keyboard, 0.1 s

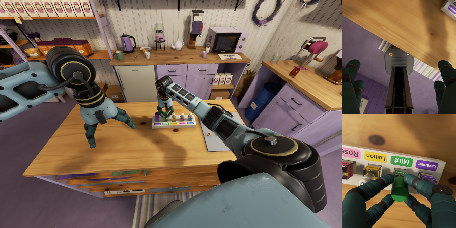R -34 538 508, 0 100 1, -98 0 -21, 13, tips 19 -15 131, 19 15 131, -19 15 131, -19 -15 131. L -198 324 225, 0 100 0, 84 0 54, 112, tips 19 66 131, 19 -66 131, -19 -66 131, -19 66 131. Head -33 47. Camera 637, 0 73 68, 100 0 0

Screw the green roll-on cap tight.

R> r1 q12 x1
